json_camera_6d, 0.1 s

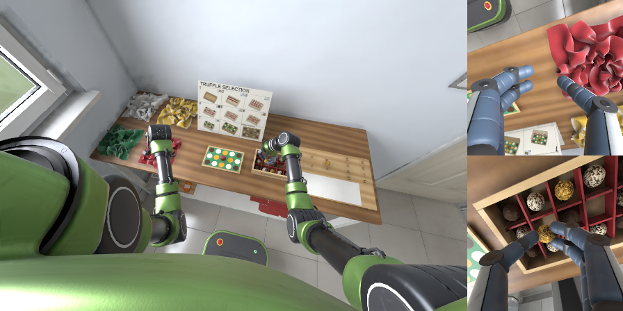R 181 23 958, 3 51 86, 87 40 -27, 14, tips 0 -16 145, 12 15 146, -12 14 146. L -340 -10 887, 0 49 87, -81 -51 29, 32, tips 0 25 145, 12 -24 146, -12 -24 147. Base. Camera 1709, 0 -49 -87
{"right": {"position": [0.181, 0.023, 0.958], "rotation": [0.484, -0.762, 0.430, 0.875, 0.403, -0.270], "gripper": 0.014, "thumb": [0.000, -0.016, 0.145], "index": [0.012, 0.015, 0.146], "middle": [-0.012, 0.014, 0.146]}, "left": {"position": [-0.340, -0.010, 0.887], "rotation": [-0.591, 0.703, -0.396, -0.807, -0.514, 0.291], "gripper": 0.032, "thumb": [0.000, 0.025, 0.145], "index": [0.012, -0.024, 0.146], "middle": [-0.012, -0.024, 0.147]}, "base": [0.000, 0.000, 0.000]}

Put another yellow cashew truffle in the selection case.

{"right": {"position": [0.181, 0.029, 0.967], "rotation": [0.484, -0.763, 0.429, 0.875, 0.403, -0.269], "gripper": 0.000, "thumb": [0.000, -0.014, 0.144], "index": [0.012, 0.014, 0.145], "middle": [-0.012, 0.012, 0.145]}, "left": {"position": [-0.340, -0.010, 0.887], "rotation": [-0.591, 0.703, -0.397, -0.807, -0.514, 0.291], "gripper": 0.032, "thumb": [0.000, 0.025, 0.145], "index": [0.012, -0.023, 0.146], "middle": [-0.012, -0.024, 0.147]}, "base": [0.000, 0.000, 0.000]}
